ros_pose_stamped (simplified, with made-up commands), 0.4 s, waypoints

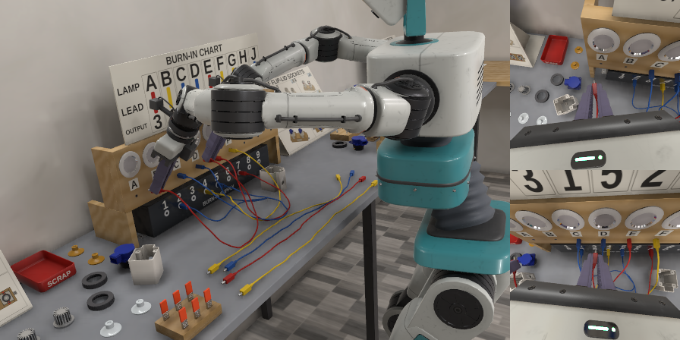R 611 60 969, 57 -2 -82, -25 -96 -15, 11. L 627 275 965, 57 0 -82, 11 -99 7, 11. Base. Camera -138 1121 1393, 47 -81 -35, -88 -46 -11
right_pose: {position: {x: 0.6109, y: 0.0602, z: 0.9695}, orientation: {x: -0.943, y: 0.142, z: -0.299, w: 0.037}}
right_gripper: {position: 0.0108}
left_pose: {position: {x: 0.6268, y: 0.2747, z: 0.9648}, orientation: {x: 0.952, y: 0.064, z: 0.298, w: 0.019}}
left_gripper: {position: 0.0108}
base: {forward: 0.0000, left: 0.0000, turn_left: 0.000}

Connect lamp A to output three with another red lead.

right_pose: {position: {x: 0.6415, y: 0.0660, z: 0.8865}, orientation: {x: -0.944, y: 0.106, z: -0.306, w: 0.058}}
right_gripper: {position: 0.0000}
left_pose: {position: {x: 0.6624, y: 0.2680, z: 0.9534}, orientation: {x: 0.952, y: -0.030, z: 0.299, w: 0.055}}
left_gripper: {position: 0.0000}
base: {forward: -0.0001, left: 0.0000, turn_left: 0.000}
